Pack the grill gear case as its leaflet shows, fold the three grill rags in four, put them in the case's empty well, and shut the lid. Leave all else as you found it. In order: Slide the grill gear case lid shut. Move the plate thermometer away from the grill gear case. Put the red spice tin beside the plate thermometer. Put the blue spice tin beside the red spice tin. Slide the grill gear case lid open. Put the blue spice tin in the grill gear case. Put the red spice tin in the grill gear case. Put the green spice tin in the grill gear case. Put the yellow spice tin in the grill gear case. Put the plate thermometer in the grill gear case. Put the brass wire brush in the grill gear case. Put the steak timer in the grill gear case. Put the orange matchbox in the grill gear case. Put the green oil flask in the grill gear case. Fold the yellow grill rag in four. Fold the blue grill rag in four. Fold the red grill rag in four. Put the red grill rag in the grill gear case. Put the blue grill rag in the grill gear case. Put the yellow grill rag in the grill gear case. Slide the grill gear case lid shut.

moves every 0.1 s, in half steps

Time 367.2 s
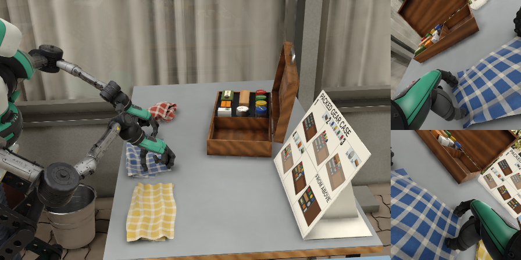C527 R460719605501600501597499525061t515508624i524584625m506584625r490540566l478540559e403678519 L443718662500600500404500473061t515492624i524415625m506416625r490460566l479461560e351653706

Ri500495500m500495500 L500504500t500495500i500505500m500505500
Rt500505500i500495500m500495500 Lt500495500i500505500m500505500
Ri500495500m500495500 L500506500i500505500m500505500
Rt501505500i500495500m500495500 Lt500495500i500505500m500505500
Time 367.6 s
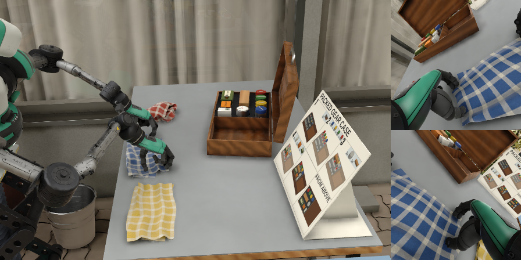C527 R459719605501600501597499525054t514509624i524578625m506578626r490540566l478540559e403678519 L443718662501600500404501473052t514488624i524420625m506422625r490460566l479461560e351653706

Rt501505500i500495500m500495500 Li500505500m500505500
R503504499t501506500i500495500m500495500 Lt501495500i500505500m500505500
Ri500495500m500495500 Lt501495500i500505500m500504500
Rt500506500i500495500m500495500 L501504503i500505500m500504500
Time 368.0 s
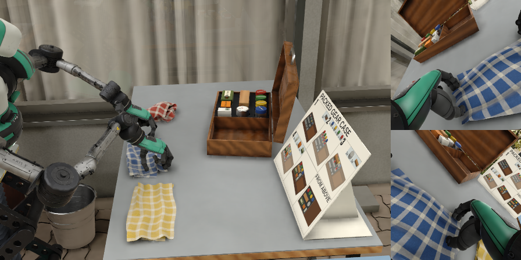C527 R459719605501600501597499525045t515513624i524572625m506572626r490540566l478540559e403678519 L443718662501600500404501473045t514486624i524425625m506428625r490460566l479461560e351653706

R500506500t500506500i500494500m500495500 Lt501495500i500505500m500504500
Ri500494500m500495500 Lt500495500i500505500m500504500
Rt500506500i500494500m500494500 L500506500t500495500i500505500m500504500
R503504499t500506500i500494500m500494500 Lt500495500i500505500m500504500
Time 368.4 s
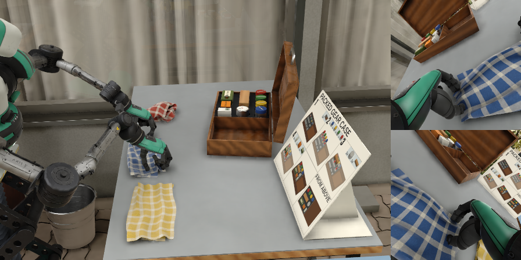C527 R459719605501600501597499525035t515516624i524565626m506566626r490540566l478540559e403678519 L443718662501600500404501473036t515482624i524431625m506433625r490460566l479461560e351653706

Rt500506500i500494500m500494500 Lt500495500i500505500m500504500
R503506499t500506500i500494500m500494500 Lt500495500i500506500m500504500
Rt500506500i500494500m500494500 Lt500494500i500506500m500504500
Rt500507500i500494500m500494500 Lt501494500i500506500m500504500
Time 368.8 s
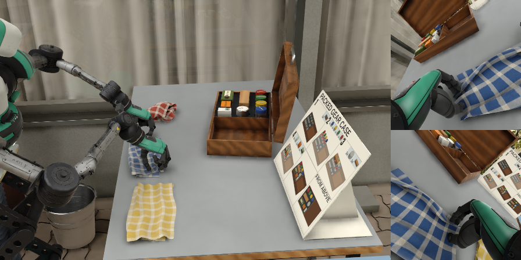C527 R459719605501600501597499525023t515520625i524558626m506559626r490540566l478540559e403678519 L443718662501600500404501473028t514479624i524437626m506437625r490460566l479461560e351653706

Rt500507500i499494500m500494500 Lt501494500i499506500m500505500
R502506501t500507500i499493500m500494500 L501506503t501494500i499507500m500505500
Rt500508500i500493499m500494500 Lt500494500i500507499m500505500
Rt500509499i500493498m500493499 Lt500493500i500507499m500505500
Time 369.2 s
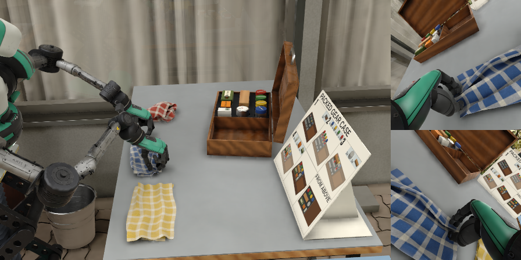C527 R459719605501600501597499525012t514524625i524551626m506552626r490540566l478540559e403678519 L443718662501600500404501473017t515475625i524444626m506443625r490460566l479461560e351653706

Rt501510499m500494499 Lt500493499i500507499m500505500
Rt501509499 L499504502t500493500m500505500
Rt501508500 Lt500493499i500505499m500505500
Rt501506499i499500500m499497499 Lt500493500i499505499m500505500
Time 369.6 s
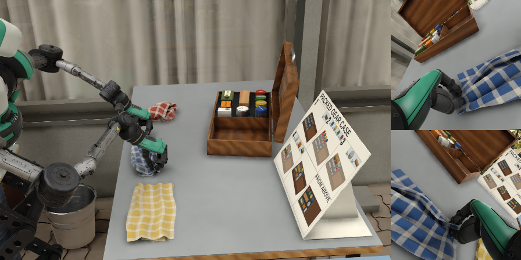C527 R459719605501600501597499525003t514530625i524547625m507548626r490540566l478540559e403678519 L443717662501600500404501473007t515470625i524449626m506449626r490460566l479461560e351652706

R501506498t501511497i498497499m499495497r500500498l501500498 L502506501t500492500m500505500
Rt501513496i498496498m499494497r500500497 Lt500493498i499502499m500502498
Rl501500497 Lt501487496i498505498m499506497r500500498l500500498
Rr500500497 Lt501485496i498506498m499507497r500500497l501500497
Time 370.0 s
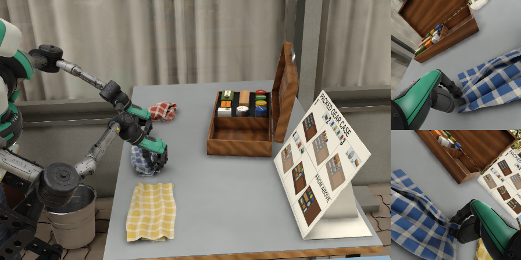C527 R459719605501600501597498525001t515532625i523547624m506547626r490540564l479540557e403678519 L443717662501600500404501473003t515469625i524452625m506451625r490460566l479461560e351653706

Rr500500497l500500498
Rl500500498 Lr500500497l501500497
Rr500500497l500500498 L499506502r500500497
Rl500501498 Ll500500498
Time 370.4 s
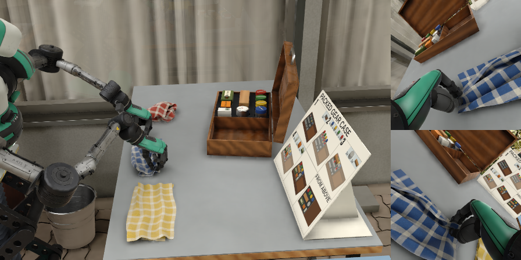C527 R459719605501600501597498525000t515532625i523548624m506547626r490540561l479540555e403678519 L443717662501600500404501473002t515468625i524451625m506452626r490460562l479461556e351653706

Rr500500497l500501498 Lr500500497l500500498
Rl500501498 Ll500500498
R500504500t501513497i499495499r500501498l500501498 L499504502t501484495i498507497m499506496r500499497l500499498
R500496500t502516495i498493498m499492496 L499498502t501480494i497508497m499508495l500499498
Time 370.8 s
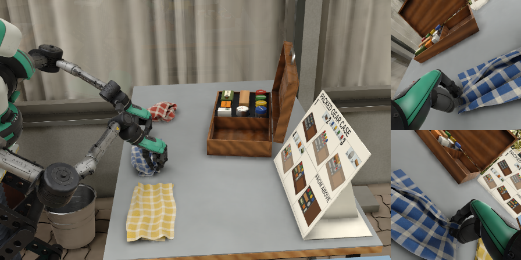C527 R459719605501600501597498525000t515532625i524548625m506547626r491540557l478541552e403678519 L443717662501600500404501473002t515468625i524451625m506452626r490459558l479460553e351652706

R501486498t502517495l500501499 L500490500l500499498
R501480498r499501499 L500482500r499499498
R500476500 L500476500l500499499
R499474502i498494498r499501499 L500474500
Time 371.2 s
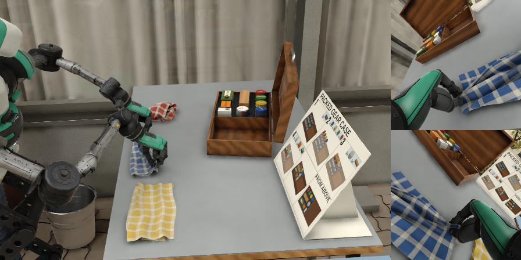C527 R460715605501600501597499525000t515532625i523546624m506547626r490542557l478542551e403677519 L443714662501600500404501473001t515467625i523451625m506452626r490458556l478459551e351652706

R500474500r500502499 L500476500r500498499
R500478500 L500478500
R500482500 L500482500
R500488500
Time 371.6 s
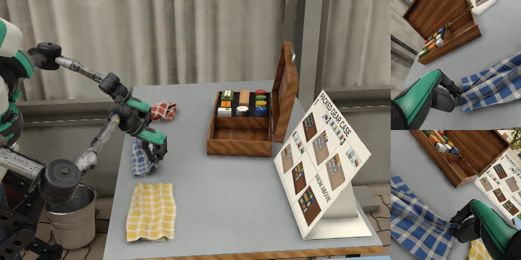C527 R460711605501600501597498525000t515533625i524546624m506547626r490543556l478542551e404676519 L443710662501600501404501473001t515467625i523451625m506452626r490457556l478458551e350650706

L500496500
hold
hold
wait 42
R501488498500502500500 L503486497
